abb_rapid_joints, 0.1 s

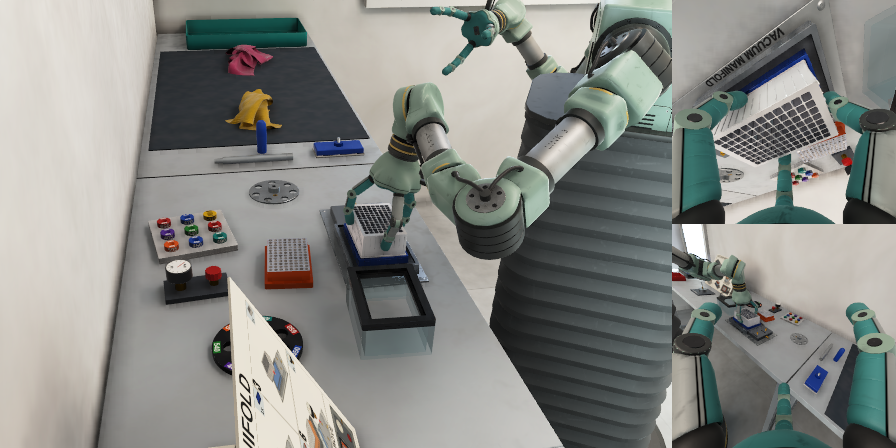R joints 9 38 21 128 -93 84 -130, 397 -209 290, 38 92 -7, 87 -38 -30, 142, tips 0 -82 147, 71 41 147, -71 41 147. L joints 42 55 -46 128 106 -136 47, 417 319 63, 20 14 -97, -50 86 2, 92, tips 0 55 147, 47 -26 147, -47 -26 147. Torso joints 416. Base. Camera 152 1350 683, 28 -82 -50, -94 -33 2
T_ROB_R: MoveAbsJ [8.7,37.9,21.4,128.1,-93.4,84.2,-130.0], vmax, fine, tool0;
T_ROB_R: g_MoveTo 142.1;
T_ROB_R: Set_thumb [0.0,-81.8,146.7];
T_ROB_R: Set_index [70.7,40.8,146.7];
T_ROB_R: Set_middle [-70.7,40.8,146.7];
T_ROB_L: MoveAbsJ [41.9,55.2,-46.4,128.3,106.4,-136.2,47.1], vmax, fine, tool0;
T_ROB_L: g_MoveTo 92.3;
T_ROB_L: Set_thumb [0.0,54.7,146.7];
T_ROB_L: Set_index [47.1,-26.2,146.6];
T_ROB_L: Set_middle [-47.1,-25.8,146.5];
Set_torso [416.0];
Set_base [0.0,0.0,0.0];

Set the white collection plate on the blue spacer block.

T_ROB_L: MoveAbsJ [40.4,55.4,-44.2,126.7,106.2,-134.1,43.7], vmax, fine, tool0;
T_ROB_L: g_MoveTo 77.4;
T_ROB_L: Set_thumb [0.0,43.1,146.6];
T_ROB_L: Set_index [23.3,-19.0,143.6];
T_ROB_L: Set_middle [-23.0,-17.7,143.5];
